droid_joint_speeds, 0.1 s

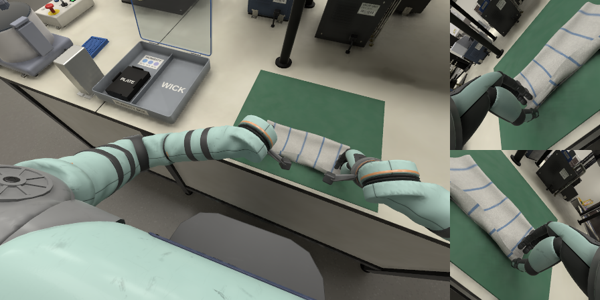R joints 37 56 -54 134 56 -107 112, 391 -181 890, 0 0 -100, 100 -6 0, 20, tips 13 21 104, 18 54 106, 4 55 106. L joints 39 23 -53 120 53 -125 109, 402 30 889, 0 -1 -100, -100 5 0, 19, tips 13 -21 104, 18 -52 106, 3 -53 105. Torso joints 279. Base. Camera 103 23 1388, 44 19 -88, 33 -94 -3

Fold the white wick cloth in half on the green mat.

[0.28, 0.03, 0.20, -0.12, 0.44, -0.07, -0.08, 0.53, 0.000, 0.000, 0.000, 0.000, 0.000, 0.000, 0.000, 0.000, 0.000, 0.23, -0.07, 0.28, -0.11, 0.36, -0.21, -0.04, 0.56, 0.000, 0.000, 0.000, 0.000, -0.009, 0.002, 0.001, -0.014, -0.001, -0.002, 0.000, 0.000, 0.00]
